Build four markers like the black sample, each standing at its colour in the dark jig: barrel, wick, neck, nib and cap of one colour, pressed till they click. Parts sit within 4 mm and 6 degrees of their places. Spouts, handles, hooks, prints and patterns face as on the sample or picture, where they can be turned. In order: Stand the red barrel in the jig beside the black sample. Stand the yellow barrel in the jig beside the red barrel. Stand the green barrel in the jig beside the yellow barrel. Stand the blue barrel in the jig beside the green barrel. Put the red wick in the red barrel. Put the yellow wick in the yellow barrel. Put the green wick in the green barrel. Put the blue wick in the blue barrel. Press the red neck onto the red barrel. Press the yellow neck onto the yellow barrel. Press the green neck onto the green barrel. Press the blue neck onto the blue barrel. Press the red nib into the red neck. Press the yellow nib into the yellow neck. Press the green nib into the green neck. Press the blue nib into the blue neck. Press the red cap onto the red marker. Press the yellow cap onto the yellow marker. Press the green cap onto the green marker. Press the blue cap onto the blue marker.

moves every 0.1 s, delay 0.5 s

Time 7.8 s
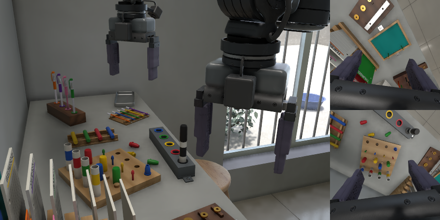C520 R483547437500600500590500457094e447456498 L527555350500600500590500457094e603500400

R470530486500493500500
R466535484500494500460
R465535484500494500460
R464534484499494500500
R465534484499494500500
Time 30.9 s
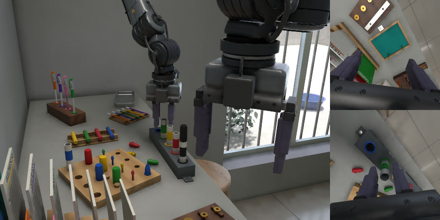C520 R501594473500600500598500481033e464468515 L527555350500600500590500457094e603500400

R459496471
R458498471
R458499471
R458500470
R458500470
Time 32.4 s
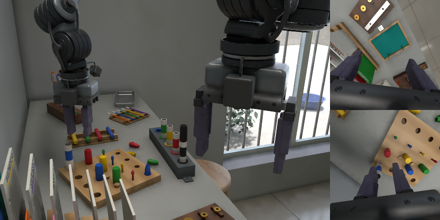C520 R447584435500600500598500481033e453469494 L527555350500600500590500457094e603500400

hold
hold
R499501500
hold
R500500500
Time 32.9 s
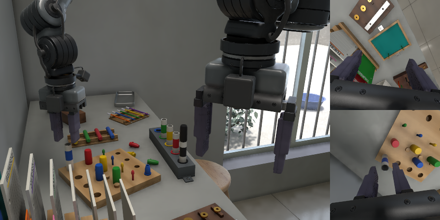C520 R442586431500600500598500481033e453471490 L527555350500600500590500457094e603500400

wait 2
R500511501
R500521501
R502520500
R500513499
R499506499
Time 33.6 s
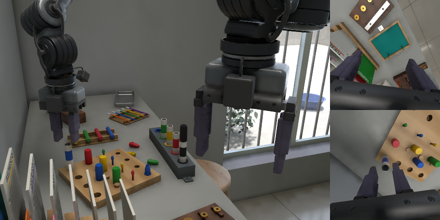C520 R442586431500600500598500481033e454471490 L527555350500600500590500457094e603500400

hold
hold
R500501501500501500477
hold
R500500500500500500500
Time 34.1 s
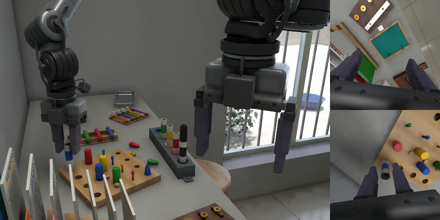C520 R442594432500600500598500481033e456476487 L527555350500600500590500457094e603500400

hold
hold
hold
R500498500
R500490500
R501480501
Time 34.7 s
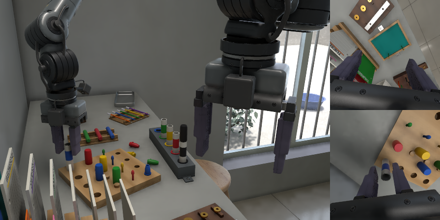C520 R442595432500600500598500480033e457476487 L527555350500600500590500457094e603500400

R505469506500497500500e487477515
R513463513500494500500
R523468523500492499500
R532478531500491499500
R537488535500491499500
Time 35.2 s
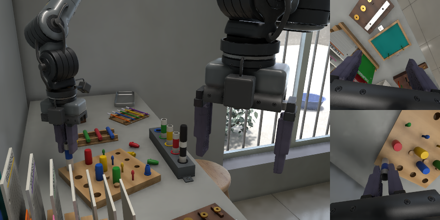C520 R442593431500600500598500480017e456475488 L527555350500600500590500457094e603500400

R538494537500492500500
R537499537500492500500
R538502537500491499500
R538504536500492500500
R537505536500492500500
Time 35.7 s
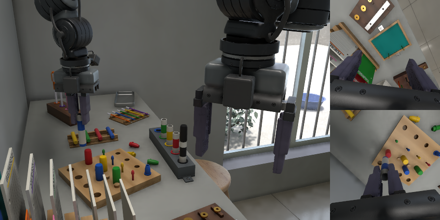C520 R451576441500600500600500491017e449460499 L527555350500600500590500457094e603499400

R537507537500492500500
R537508536500491500500
R537511536500491500500
R535513534500491500500
R527514526500491500500
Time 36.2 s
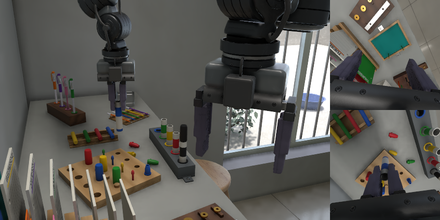C520 R472576461500600500600500507017e449450508 L527555350500600500590500457094e603499400

R518514517500491500500
R509509508
hold
R499500500
hold
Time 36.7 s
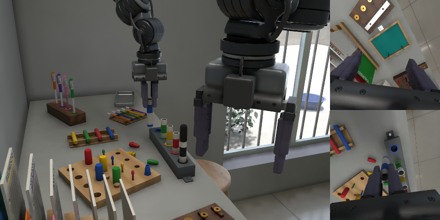C520 R492581481500600500597500524017e453452514 L527555350500600500590500457094e603499400

hold
R499502500
R499504500
R499506500
R500508500
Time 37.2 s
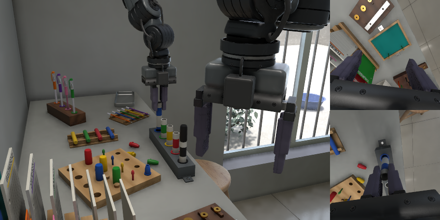C520 R497585485500600500595500532017e457455516 L527555350500600500590500457094e603499400

R500512500
R500516500
R500515499
R500511500
R500506500
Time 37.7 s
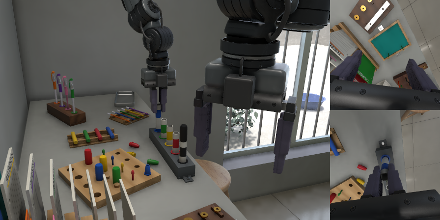C520 R497587485500600500595500531017e457456516 L527555350500600500590500457094e603499400

hold
hold
R500500500
hold
hold
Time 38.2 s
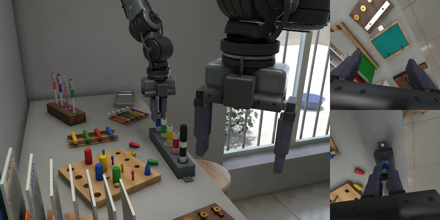C520 R497594485500600500595500531017e461462517 L527555350500600500590500457094e603499400

hold
R500500500500500500511
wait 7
R500496500
R500486500501499500500
R495480500505499502500
R485482498511499504500
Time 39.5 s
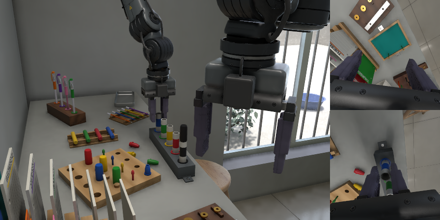C520 R497594485500600500595500531028e461462517 L527555350500600500590500457094e603499400

R474488496515499505500
R464494495517499506500
R456500495518499506500
R451506494518498506500
R449510494518498507500
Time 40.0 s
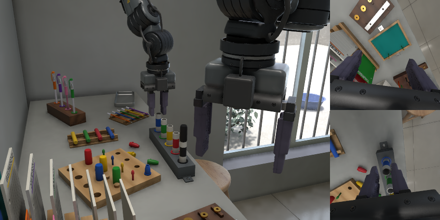C520 R495588485498600506595500532028e458459516 L527555350500600500590500457094e603499400

R450514494518499507500
R455517494518499507500
R462519495517499507500
R472520496516499506500
R483518498513499505500
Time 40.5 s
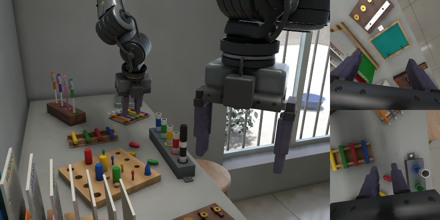C520 R476587483488594533594500535028e458466508 L527555350500600500590500457094e603500400

R493513499509499504500
hold
R500502500
hold
hold
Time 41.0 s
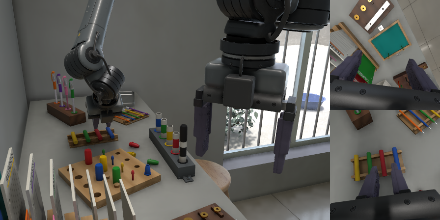C520 R453596480477577560593500537028e466485488 L527555350500600500590500457094e603500400

hold
R501510500
R500519501
R501519500
R500513500
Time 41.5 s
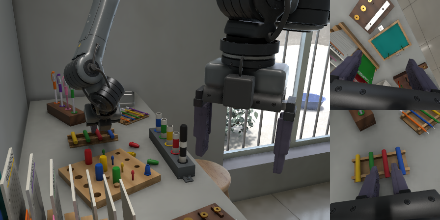C520 R451599480473571566593500537028e469489480 L527555350500600500590500457094e603499400

R500506499
hold
R500500500
R500500501500500500480
hold
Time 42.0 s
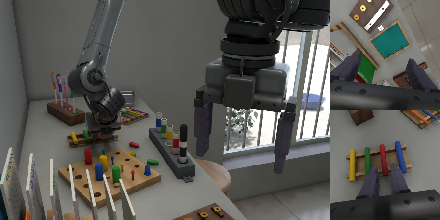C520 R451606480474571566593500537028e471491477 L527555350500600500590500457094e603500400

hold
hold
hold
hold
R500495500
R500486500
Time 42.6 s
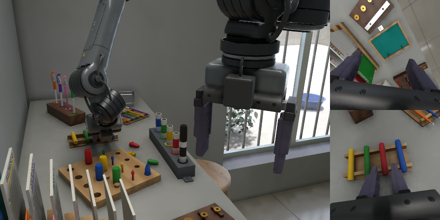C520 R451607480473571566593500537020e472492476 L527555350500600500590500457094e603499400

R501478499496499498500
R503473498490498496500
R508472496486498494500
R515474493484498492500
R521477489484498492500
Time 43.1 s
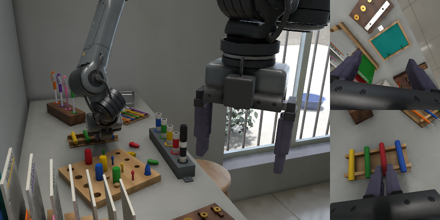C520 R452605480473571565593500537012e472491476 L527555350500600500590500457094e603500400

R524480487483498492500
R526482486483498492500
R528484485483498491500
R530485483483498491500
R531486483483498491500
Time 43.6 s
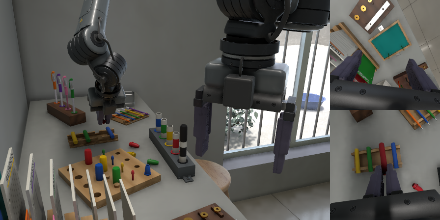C520 R456591477479586547591500541012e461478495 L527555350500600500590500457094e603499400

R531487483483498491500
R531487483483497491500
R531488483483497491500
R531489483483498491500
R530490484483498491500
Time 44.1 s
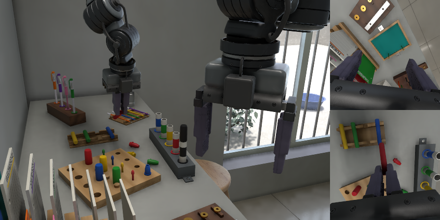C520 R469582470490597520590500544012e453461506 L527555350500600500590500457094e603499400

R530490484484498491500
R528491485484498491500
R527492485484498491500
R525493487484498491500
R523495489484497490500
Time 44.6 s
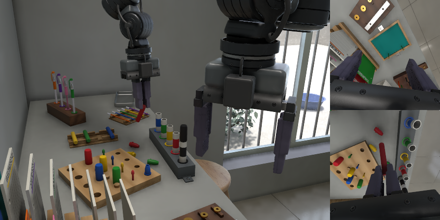C520 R488575460508599486587500549012e450449511 L527555350500600500590500457094e603499400

R519497491485497491500
R514499493486498492500
R509501495488499492500
R505503497491499493500
R502503499494499496500
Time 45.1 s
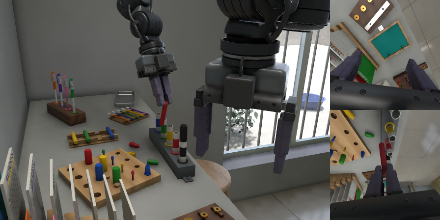C520 R502570453524589461586500552012e452449514 L527555350500600500590500457094e603499400

hold
hold
R500500500
hold
R500501499
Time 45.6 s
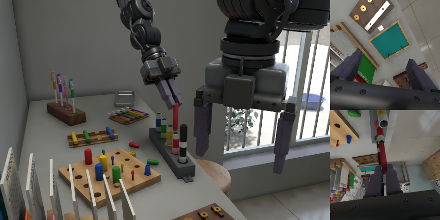C520 R509570449539572442583500555012e456454517 L527555350500600500590500457094e603499400

R501502499
R501504499
R500507499
R500512500
R500519500
R500523500
R500524500
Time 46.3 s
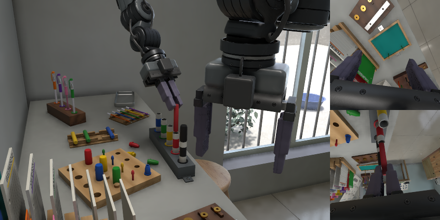C520 R509571449539571441583500555012e457455517 L527555350500600500590500457094e603499400

R500521500
R500517500
R500511500
hold
hold
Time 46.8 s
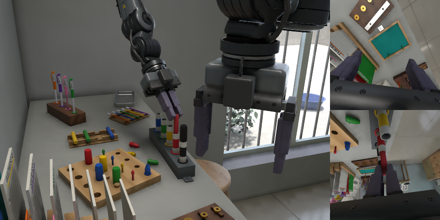C520 R509579449539571441583500555012e461462517 L527555350500600500590500457094e603500400

hold
hold
R500500500500500500516
hold
hold
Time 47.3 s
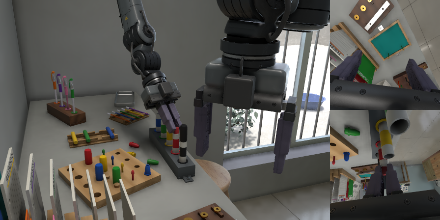C520 R509587449539571441583500555012e465468516 L527555350500600500590500457094e603499400

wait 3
R500499500
R499492500502500501500
R497485501505500503500
R490486503509501506500
R484491505513503508500
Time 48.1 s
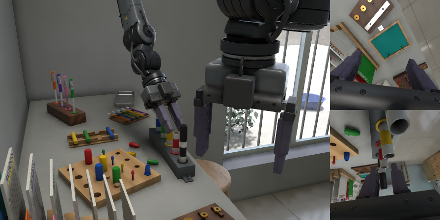C520 R509587449539571441583500555028e465468516 L527555350500600500590500457094e603499400

R477494507515503509500
R471497509515502510500
R466500510515502510500
R464502512515503509500
R461503512515503509500
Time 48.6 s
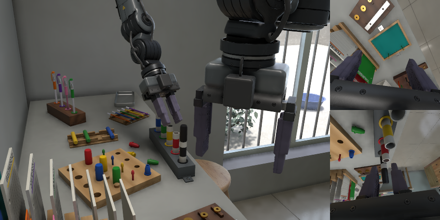C520 R506582450533579448584500554028e461462517 L527555350500600500590500457094e603499400

R459504512516502509500
R458505513516502508500
R458506513516502508500
R457508514516502509500
R458509514516503509500
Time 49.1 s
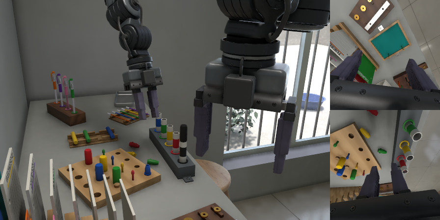C520 R489581455516595472587500550028e454454513 L527555350500600500590500457094e603500400

R458509514516503508500
R459510513516502508500
R461511512517502508500e504524479
R464512512517503508500
R466514510516503507500
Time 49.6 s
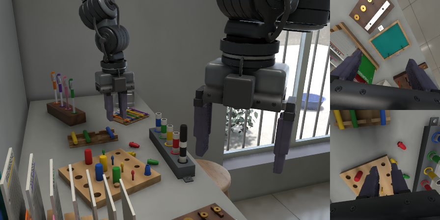C520 R466584463499600501589500546028e451454508 L527555350500600500590500457094e603500400

R471516510516502507500
R477516507515502507500
R484516505514502506500
R491515503512501505500
R496513501509501504500
